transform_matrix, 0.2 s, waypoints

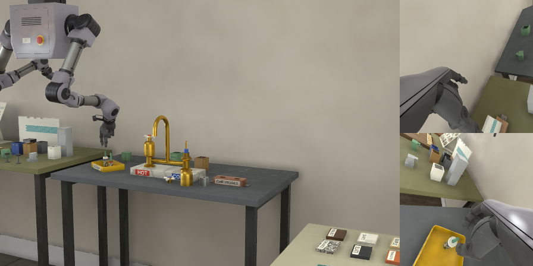R 228 -165 126, 0 0 -100, 67 74 0, 37, tips 15 20 124, 23 73 125, 5 73 125, -11 40 66, -27 38 59. L 414 304 358, 0 0 -100, -85 53 0, 71, tips 15 12 123, 26 -105 125, 5 -44 74, -11 -40 66, -27 -38 59. Base. Camera -1895 -1792 561, 88 45 -14, 45 -89 0
right matrix: -0.741 0.672 0.003 0.228 0.672 0.741 0.000 -0.165 -0.002 0.002 -1.000 0.126; gripper: 0.037; thumb: 0.015 0.020 0.124; index: 0.023 0.073 0.125; middle: 0.005 0.073 0.125; ring: -0.011 0.040 0.066; little: -0.027 0.038 0.059
left matrix: -0.532 -0.847 0.001 0.414 -0.847 0.532 -0.002 0.304 0.001 -0.002 -1.000 0.358; gripper: 0.071; thumb: 0.015 0.012 0.123; index: 0.026 -0.105 0.125; middle: 0.005 -0.044 0.074; ring: -0.011 -0.040 0.066; little: -0.027 -0.038 0.059
base: 0.000 0.000 0.000

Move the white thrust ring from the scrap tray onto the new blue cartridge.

right matrix: -0.741 0.672 0.002 0.230 0.672 0.741 0.000 -0.163 -0.002 0.002 -1.000 0.110; thumb: 0.015 0.020 0.125; index: 0.023 0.074 0.125; middle: 0.005 0.074 0.125
left thumb: 0.015 0.013 0.123; middle: 0.005 -0.043 0.074
